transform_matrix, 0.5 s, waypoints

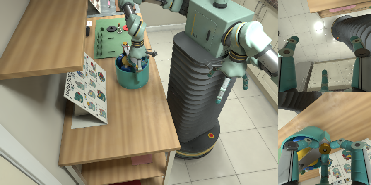R 451 -62 1056, -1 0 -100, 99 14 0, 32, tips 0 -24 133, 21 12 133, -21 12 132. L 276 347 1188, 0 0 -100, 1 -100 0, 142, tips 0 82 147, 71 -41 147, -71 -41 147. Base. Camera 821 672 1780, -30 -59 -75, -88 47 -3
right matrix: -0.142 0.990 -0.005 0.451 0.990 0.142 0.003 -0.062 0.004 -0.005 -1.000 1.056; gripper: 0.032; thumb: 0.000 -0.024 0.133; index: 0.021 0.012 0.133; middle: -0.021 0.012 0.132
left matrix: 1.000 0.007 -0.003 0.276 0.007 -1.000 -0.003 0.347 -0.003 0.003 -1.000 1.188; gripper: 0.142; thumb: 0.000 0.082 0.147; index: 0.071 -0.041 0.147; middle: -0.071 -0.041 0.147
base: 0.000 0.000 0.000

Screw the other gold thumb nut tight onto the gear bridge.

right matrix: -0.146 0.989 -0.006 0.452 0.989 0.146 0.001 -0.063 0.002 -0.006 -1.000 1.056; gripper: 0.009; thumb: 0.000 -0.021 0.132; index: 0.017 0.009 0.132; middle: -0.016 0.009 0.132
left matrix: 1.000 0.006 -0.002 0.276 0.006 -1.000 0.000 0.347 -0.002 0.000 -1.000 1.188
